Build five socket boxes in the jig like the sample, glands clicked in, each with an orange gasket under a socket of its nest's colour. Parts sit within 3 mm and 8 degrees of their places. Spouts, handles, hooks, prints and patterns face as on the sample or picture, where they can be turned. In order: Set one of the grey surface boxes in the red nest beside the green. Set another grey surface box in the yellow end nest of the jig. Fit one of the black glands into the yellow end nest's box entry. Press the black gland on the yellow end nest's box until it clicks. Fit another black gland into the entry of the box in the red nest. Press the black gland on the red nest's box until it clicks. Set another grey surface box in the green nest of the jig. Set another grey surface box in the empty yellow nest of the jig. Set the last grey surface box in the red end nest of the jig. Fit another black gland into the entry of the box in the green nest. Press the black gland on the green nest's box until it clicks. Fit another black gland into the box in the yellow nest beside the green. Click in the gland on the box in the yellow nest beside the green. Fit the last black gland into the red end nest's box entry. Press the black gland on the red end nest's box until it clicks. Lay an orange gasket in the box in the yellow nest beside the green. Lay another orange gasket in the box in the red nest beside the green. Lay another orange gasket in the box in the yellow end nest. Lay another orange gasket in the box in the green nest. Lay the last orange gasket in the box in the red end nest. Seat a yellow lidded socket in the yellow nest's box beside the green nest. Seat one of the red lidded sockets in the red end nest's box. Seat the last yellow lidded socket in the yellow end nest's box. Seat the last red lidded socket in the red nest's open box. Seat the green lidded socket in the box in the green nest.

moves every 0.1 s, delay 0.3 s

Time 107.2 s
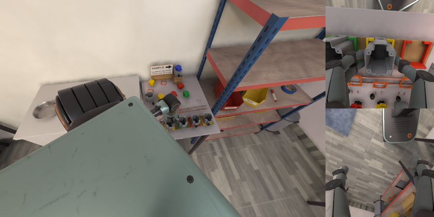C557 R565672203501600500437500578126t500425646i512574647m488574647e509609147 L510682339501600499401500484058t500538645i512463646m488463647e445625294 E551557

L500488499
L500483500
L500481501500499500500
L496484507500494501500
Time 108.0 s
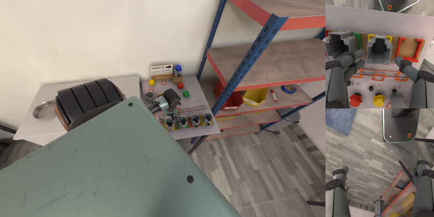C557 R565672204501600500437500578126t500425646i512574647m488574647e509609147 L508673343499600500403499475061t500540645i512462646m488461647e442623301 E551557

L474499544501467504500
L473499544502466505500
L474499543502467505500
L474499542503467505500
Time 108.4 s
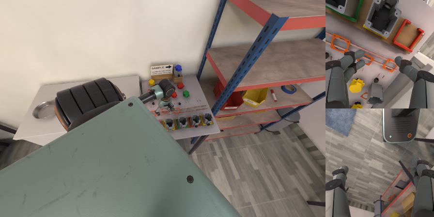C557 R565672203501600500437500578126t500425646i512574647m488574647e509609147 L498672360493600498425494434061t500540645i512462646m488461647e436614317 E551557

L473500544504466505500
L473501543504467505500
L475501542505468506500
L478502537505472506500
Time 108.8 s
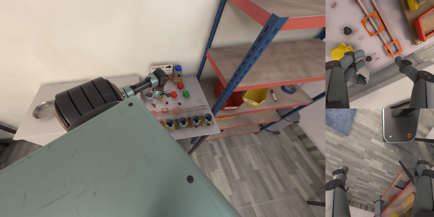C557 R565672203501600500437500578126t500425646i512574647m488574647e509609147 L486672380487599496468492406061t500540645i512462646m488461647e436606328 E551557

L482503529504477504500
L487503520504484503500
L491502513503490502500
L495502506502495501500
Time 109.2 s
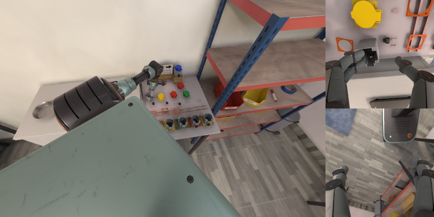C557 R565672203501600500437500578126t500425646i512574647m488574647e509609147 L476674396481598495511497401061t500540645i512462646m488461647e442604334 E551557

L498502502501497501500
hold
hold
L500499499
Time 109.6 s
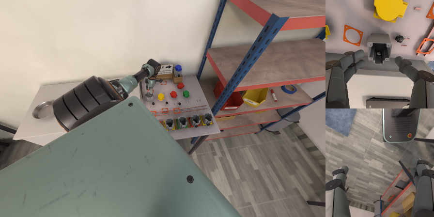C557 R565672203501600500437500578126t500425646i512574647m488574647e509609147 L473676400480598495522500402061t500540645i512462646m488461647e445603336 E551557

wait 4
L500498498
hold
hold
hold
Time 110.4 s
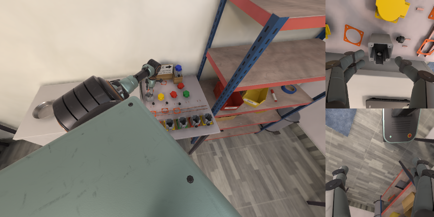C557 R565672203501600500437500578126t500425646i512574647m488574647e509609147 L473676400480598495522500402061t500540645i512462646m488461647e445603336 E551557

L500507498
L500516498
L500519498
L500515499
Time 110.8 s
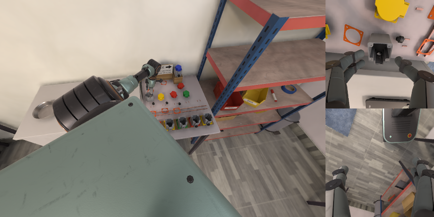C557 R565672203501600500437500578126t500425646i512574647m488574647e509609147 L473677400479598495522500402061t500540645i512462646m488461647e446604336 E551557

L501511499
L500504499
hold
hold
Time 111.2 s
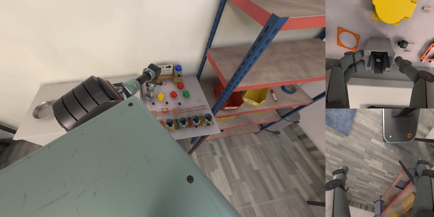C557 R565672203501600500437500578126t500425646i512574647m488574647e509609147 L473684400479598495522500402061t500540645i512462646m488461647e450606335 E551557

L500499499
hold
L500499499t500496500i500504500m500504500
Lt500493500i500507500m500507500
Lt500496500i500503500m500503500
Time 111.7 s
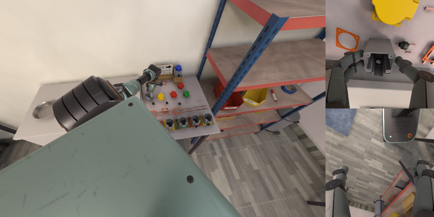C557 R565672203501600500437500578126t500425646i512574647m488574647e509609147 L473685400479598495522500402061t500540645i512462646m488461647e450606335 E551557

Lt500498500i500502500m500503500
Li500505500m500505500
hold
Li500500501m500501500
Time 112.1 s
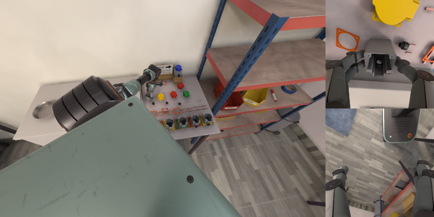C557 R565672203501600500437500578126t500425646i512574647m488574647e509609147 L473685400480598495522500402052t500535645i512466646m488466647e450606335 E551557

Lt500493499i500502500m500503499
Lt500487498i500506499m500506499
Lt500485497i500510498m500510498
L500498499
L500492499t500486497i500512498m500512498
L500485498500499500500
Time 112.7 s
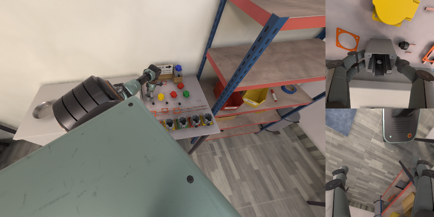C557 R565672203501600500437500578126t500425646i512574647m488574647e509609147 L473685400479598495522500402049t500534645i512467647m488467647e450606335 E551557

L501483494500496500500
L502484487500492500500
L505486473499483499500
L508488461498475499500
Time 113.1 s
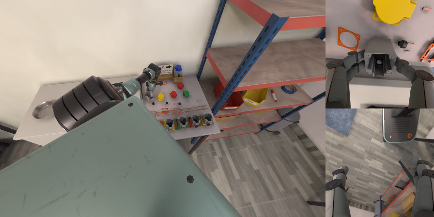C557 R565672203501600500437500578126t500425646i512574647m488574647e509609147 L473681400479598495523500403048t500533645i512468647m488468647e447605335 E551557

L509490454498470499500
L510491450498467498500
L510493449498466498500
L510494449498466498500
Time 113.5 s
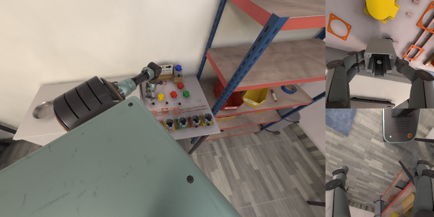C557 R565672203501600500437500578126t500425646i512574647m488574647e509609147 L476676387483598488550498414048t500533645i512468647m488468647e436604331 E551557

L510494448498465497500
L510495449498466497500
L510496449498466497500
L510497451499468497500
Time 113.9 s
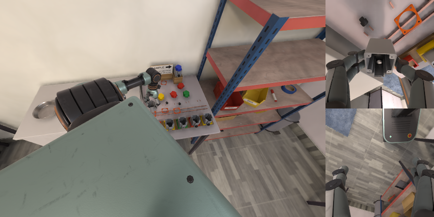C557 R565672203501600500437500578126t500425646i512574647m488574647e509609147 L481673365494598480586495449048t500533645i512468647m488468647e422597327 E551557

L509498458499473498500
L507500468499479498500
L505501478500485498500
L503502487500491499500
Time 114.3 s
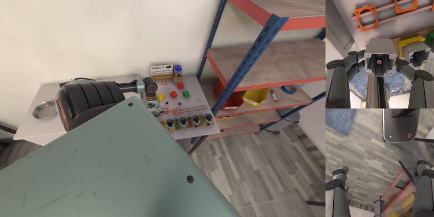C557 R565672203501600500437500578126t500425646i512574647m488574647e509609147 L485672343508597479599491495048t500533645i512468647m488468647e411588325 E551557

L502502494500495500500
L501502498500498500500
hold
L500500499
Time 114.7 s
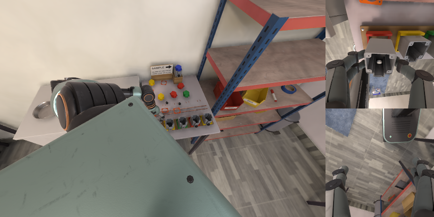C557 R565672203501600500437500578126t500425646i512574647m488574647e509609147 L487672335514597481598489515048t500533645i512468647m488468647e409587323 E551557

L500499499
hold
L500500500
L500504500
L500507500
L500509500
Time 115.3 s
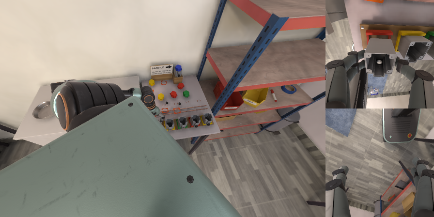C557 R565672203501600500437500578126t500425646i512574647m488574647e509609147 L487673334514597481598489516048t500533645i512468647m488468647e409588322 E551557

L500510501500500501500
L500509501
L500506501
L498504500
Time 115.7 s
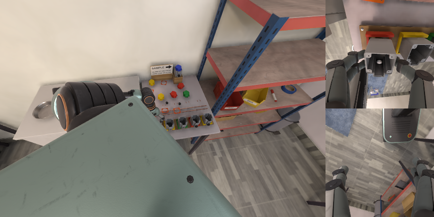C557 R565672203501600500437500578126t500425646i512574647m488574647e509609147 L487677335514597481598489516048t500533645i512468647m488468647e410594317 E551557

L498503500500500501500
L500503500500500504500
L502504500499500507500
L504504500499500507500
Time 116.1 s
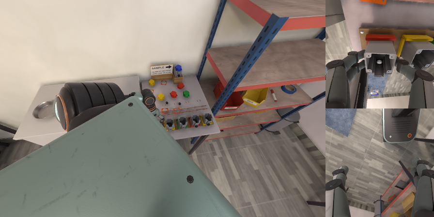C557 R565672203501600500437500578126t500425646i512574647m488574647e509609147 L487679335513597481598490516048t500533645i512468647m488468647e411596315 E551557

L504503499499500506500
hold
L501500500500500501500
hold
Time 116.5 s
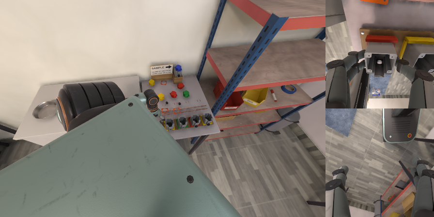C557 R565672203501600500437500578126t500425646i512574647m488574647e509609147 L488681336505598480599499516048t500534645i512468647m488468647e418606310 E551557

hold
hold
hold
hold
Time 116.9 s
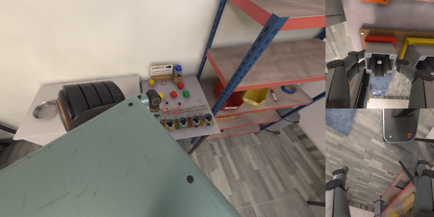C557 R565672203501600500437500578126t500425646i512574647m488574647e509609147 L488682336503598479599501516048t500534645i512468647m488468647e419607310 E551557

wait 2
Lt500493499i500506499m500505499
Lt500499500i500501500m500501500
Lt500501500i500498500m500499500
Lt500503500i500497500m500497500
Lt500504500i500496500m500496500
Lt500505500i500494500m500494500
Lt500503500i500496500m500496500
hold
L501496500
L501489500
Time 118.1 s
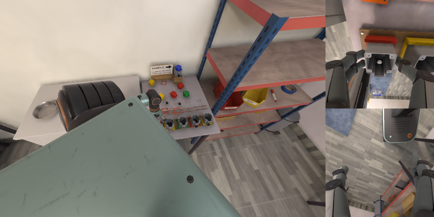C557 R565672203501600500437500578126t500425646i512574647m488574647e509609147 L488682336503598479599501516060t500539646i512462647m488462647e419607310 E551557

L500483500
L500479499500501500500
L501481502500506498500
L503490508500514497500
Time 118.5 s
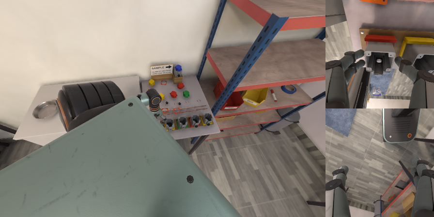C557 R565672203501600500437500578126t500425646i512574647m488574647e509609147 L488679336503598479599501516061t500540646i512461647m488461647e417604313 E551557

L505496513501523495500
L507500517502531493500
L508502520502535492500
L509503520502536492500
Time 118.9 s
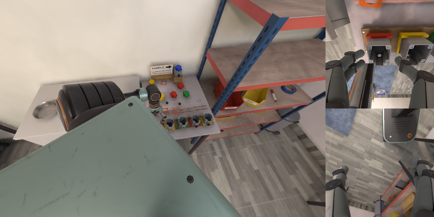C557 R565672203501600500437500578126t500425646i512574647m488574647e509609147 L489673338503598479600497501061t500540646i512461647m488461647e417601318 E551557

L508503520502536492500
L508504520502537492500
L508504520503537492500
L508504520503538493500
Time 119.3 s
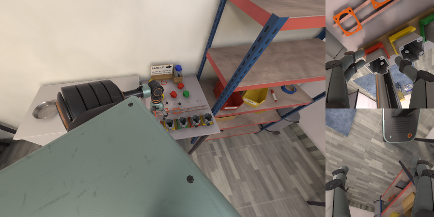C557 R565672203501600500437500578126t500425646i512574647m488574647e509609147 L492674347504598480586486451061t500540646i512461647m488461647e423605319 E551557

L508503519503537493500
L508503520503537492500
L507504520503537492500
L508504520503537493500
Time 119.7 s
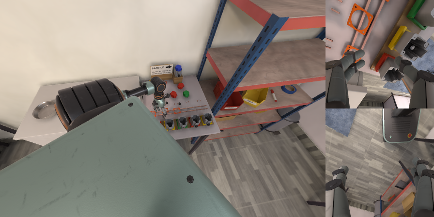C557 R565672203501600500437500578126t500425646i512574647m488574647e509609147 L496676356505598481544481412061t500540646i512461647m488461647e431609321 E551557

L508503520503537493500
L508503520503537493500
L508503520503537493500
L508504520504537493500
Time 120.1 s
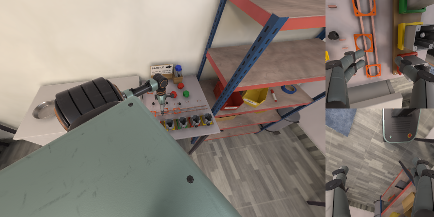C557 R565672203501600500437500578126t500425646i512574647m488574647e509609147 L499678365506598482489482402061t500540646i512461647m488461647e439611323 E551557

L507504520504537493500
L507504520503537493500
L508504520503537493500
L507504519504535493500
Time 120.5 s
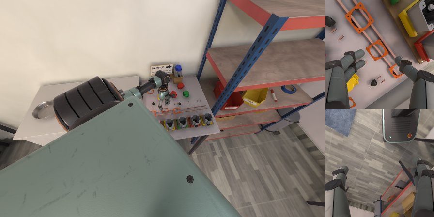C557 R565672203501600500437500578126t500425646i512574647m488574647e509609147 L503680375506598483437491423061t500540646i512461647m488461647e447612327 E551557

L507505516504531494500
L505505512503524496500
L503505508502517497500
L502504505501511498500
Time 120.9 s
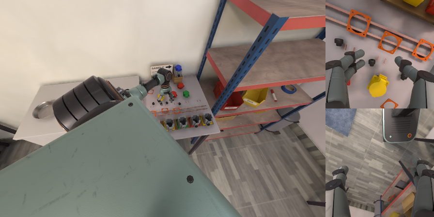C557 R565672203501600500437500578126t500425646i512574647m488574647e509609147 L506682383508598484406502466061t500540646i512461647m488461647e456611330 E551557

L501503502501506499500
L500502500
L499501499501501500500
hold
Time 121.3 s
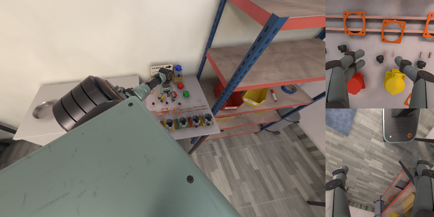C557 R565672203501600500437500578126t500425646i512574647m488574647e509609147 L508685387508598484401506488061t500540646i512461647m488461647e460611332 E551557

hold
hold
hold
hold
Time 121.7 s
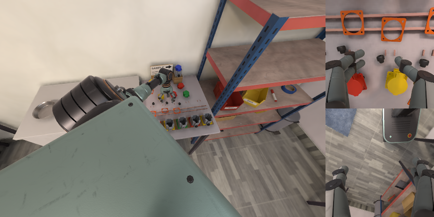C557 R565672203501600500437500578126t500425646i512574647m488574647e509609147 L507686387508599485401506490061t500540646i512461647m488461647e460611331 E551557

L499498499
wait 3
L500503499t500491500i500509500m500508500
L500508499t500488500i500512500m500512500
L500510499t500488500i500512500m500512500
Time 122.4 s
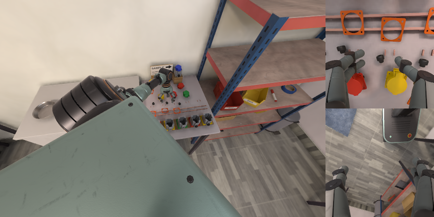C557 R565672203501600500437500578126t500425646i512574647m488574647e509609147 L507685387508599485401506490061t500540646i512461647m488461647e460611331 E551557

L500509499t500498499i500502499m500502499
L499508498t500493499i500506499m500505499
L499507498t500499500i500502500m500501500
L500504499t500494499i500506499m500506499
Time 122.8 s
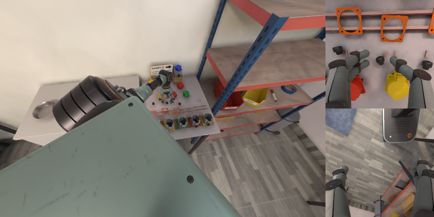C557 R565672203501600500437500578126t500425646i512574647m488574647e509609147 L507690387508599485401506490039t500528646i512472647m488472647e462611331 E551557

L500501499t500498500i500503500m500502500
L499500499t500497500m500502500
Lt500493498i500506499m500505499
Lt500499500i500501500m500501500
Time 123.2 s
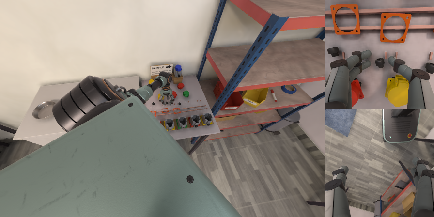C557 R565672203501600500437500578126t500425646i512574647m488574647e509609147 L507692387508598485401506490031t500524645i512477646m488476646e463611331 E551557

Lt500502501i500499501
Lt500499502i500503501m500502501
Lt500491501m500510501
Lt500495500i500506499
Lt500494500i500506500m500505500
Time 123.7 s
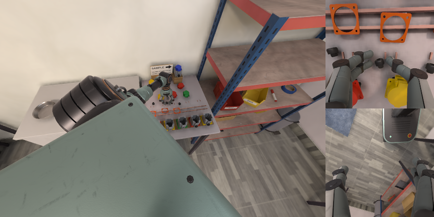C557 R565672203501600500437500578126t500425646i512574647m488574647e509609147 L507692387508599485401506490027t500523645i512478647m488477646e463611331 E551557

Lt500499500i500506500
L500499499t500497499i500501500m500503499
Lt500493497i500503498m500508497
Lt500489495i500506497m500512496
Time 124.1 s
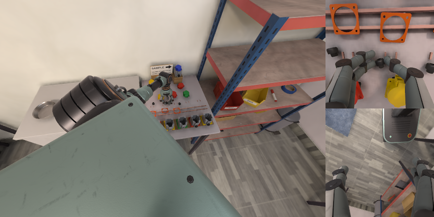C557 R565672203501600500437500578126t500425646i512574647m488574647e509609147 L507692387508599485401506490015t500516646i512485647m488484647e463611331 E551557

L500498499t500488495i500507497m500513496
L500493499m500514495
L500487498
L502485492500501500500t500490496m500515494
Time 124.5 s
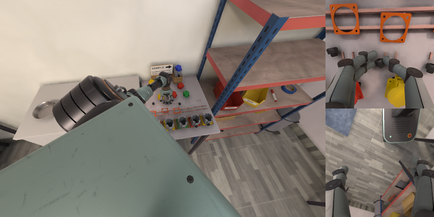C557 R565672203501600500437500578126t500425646i512574647m488574647e509609147 L507692387508599485401506490010t500514645i512490645m488484647e463611331 E551557

L506485483500502500500
L512481469500504500500
L517477456499506500500
L520477450499507500500
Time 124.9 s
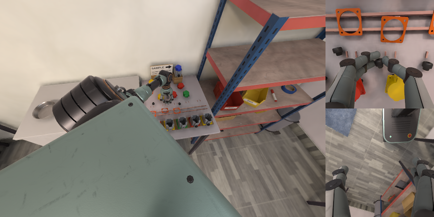C557 R565672203501600500437500578126t500425646i512574647m488574647e509609147 L508687385508599485401506491007t500513644i512493643m488484647e459612329 E551557

L522476447500507500500
L522476446500506500500
L522478447499506500500
L520482450499507500500
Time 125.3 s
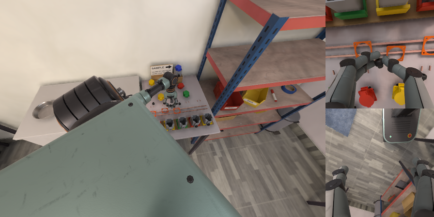C557 R565672203501600500437500578126t500425646i512574647m488574647e509609147 L516678366506599484400506500007t500513644i512493643m488484647e455618319 E551557

L519485453500506500500
L517491459500505500500
L516497463499505500500
L514504469499504500500
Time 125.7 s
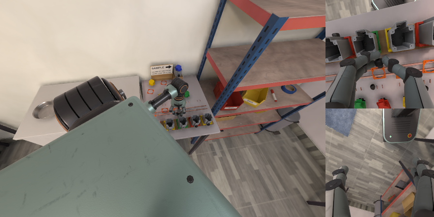C557 R565672203501600500437500578126t500425646i512574647m488574647e509609147 L525669344504599484401506510007t500513644i512493643m488484647e461625304 E551557

L511511477500503500500i500501500m500516494
L508519484500503500500
L505525490
L503529496
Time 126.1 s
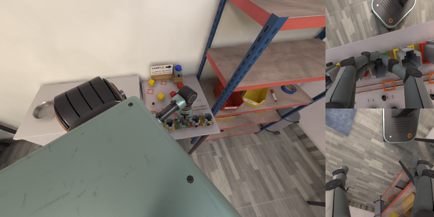C557 R565672204501600500437500578126t500425646i512574647m488574647e508609147 L532669329503599483401506516007t500513644i512493643m488484647e470628290 E551557

L502529500500501499500
L500521502
L499513503
L499507502
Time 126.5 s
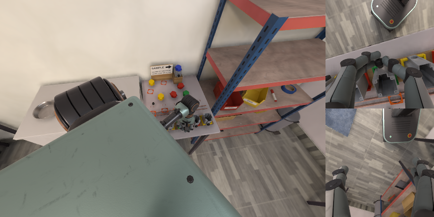C557 R565672204501600500437500578126t500425646i512574647m488574647e509609147 L534681326503598483402506518006t500513644i512494643m488484647e471628286 E551557

L499503501
hold
hold
Lt500491497m500517493
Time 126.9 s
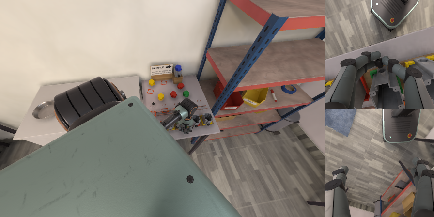C557 R565672203501600500437500578126t500425646i512574647m488574647e509609147 L534687327503598483402506519006t500513644i512494643m488484647e471628287 E551557

hold
hold
hold
L499500502501502500500
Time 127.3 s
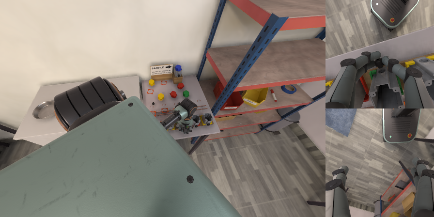C557 R565672203501600500437500578126t500425646i512574647m488574647e509609147 L534687327503598483402506519007t500513645i512494643m488484647e471628287 E551557

L499500506502503501500
L499499508
L498499508500501500500
L498499506
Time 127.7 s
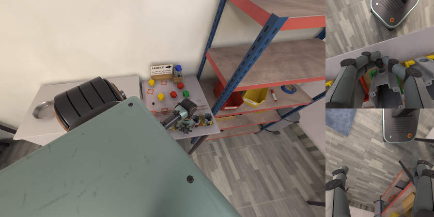C557 R565672203501600500437500578126t500425646i512574647m488574647e509609147 L534687327503599484402506521007t500513645i512494643m488484647e471628287 E551557

L499499503
L499499501
hold
hold
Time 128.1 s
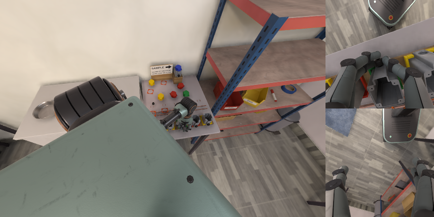C557 R565672203501600500437500578126t500425646i512574647m488574647e509609147 L534687330502599484403506522007t500513645i512494643m488484647e471628290 E551557

hold
hold
hold
L499500500
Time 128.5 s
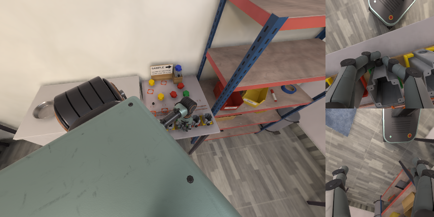C557 R565672203501600500437500578126t500425646i512574647m488574647e509609147 L534687331502599484403506522007t500513645i512494643m488484647e471628290 E551557

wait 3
Lt500495498m500509497
Lt500501500m500501500
Lt500502500i500498500m500499500
Lt500503500i500497500m500497500
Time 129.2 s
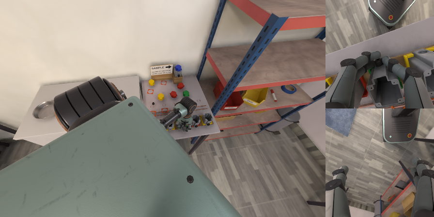C557 R565672203501600500437500578126t500425646i512574647m488574647e509609147 L534687331502599484403506522007t500513645i512494643m488484647e471628290 E551557

Lt500503500i500495501m500496500
Lt500508500i500490501m500493499
Lt500509500i500488502m500495499
Lt500509500i500489502m500497499
